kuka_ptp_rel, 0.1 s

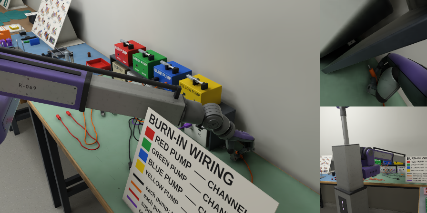R joints 6 73 262 11 -33 -45, 881 -77 798, 15 -29 -95, 90 43 1, 0, tips 18 36 104, 18 62 104, 6 36 87, -8 31 78, -18 32 70. Torso joints 704. Base. Camera 443 -879 1530, 16 84 -51, 98 -19 -1

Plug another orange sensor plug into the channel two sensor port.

GRIP(0.2)
SET_thumb({thumb_x 0.1, thumb_y 2.3, thumb_z -1.4})
SET_index({index_x 0.5, index_y -2.0, index_z -1.6})
SET_little({little_x 0.5, little_y -0.5, little_z -1.0})
